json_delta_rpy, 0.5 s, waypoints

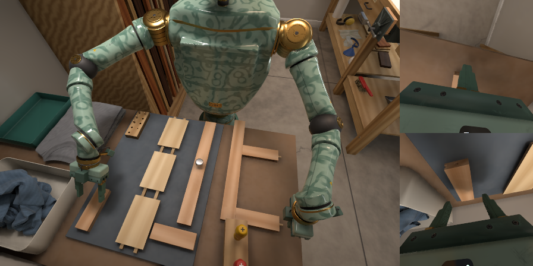R 646 -340 889, 58 -2 -81, 0 100 -2, 72. L 574 337 846, 1 5 -100, 100 1 1, 0. Base. Camera 791 106 1569, -57 -17 -80, -24 97 -3

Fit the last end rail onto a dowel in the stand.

{"right": {"position": {"x": 4.3, "y": -5.1, "z": -57.9}, "rotation": {"roll": 1.4, "pitch": 0.8, "yaw": -1.0}}, "left": {"position": {"x": 0.0, "y": 0.2, "z": -0.1}}, "base": {"forward": 0.0, "left": -0.1, "turn_left": 0.0}}
